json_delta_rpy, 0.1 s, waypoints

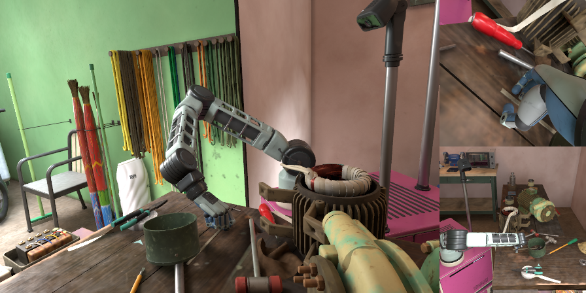R 664 265 -2, -2 2 -100, -77 64 3, 12, tips 14 22 90, 14 56 92, 5 37 63, -8 34 56, -18 33 50. Camera 780 979 419, -18 -95 -24, -98 20 -7

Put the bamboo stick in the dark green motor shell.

{"arm": {"position": {"x": -0.8, "y": 0.1, "z": -0.7}, "rotation": {"roll": 0.0, "pitch": -0.4, "yaw": -0.2}, "grip": 0.05, "thumb": {"thumb_x": 0.0, "thumb_y": 5.0, "thumb_z": 0.0}, "index": {"index_x": 1.0, "index_y": -5.0, "index_z": 0.0}, "middle": {"middle_x": 0.0, "middle_y": 0.0, "middle_z": 0.1}, "ring": {"ring_x": 0.0, "ring_y": 0.0, "ring_z": 0.1}, "little": {"little_x": 0.1, "little_y": 0.0, "little_z": 0.1}}}
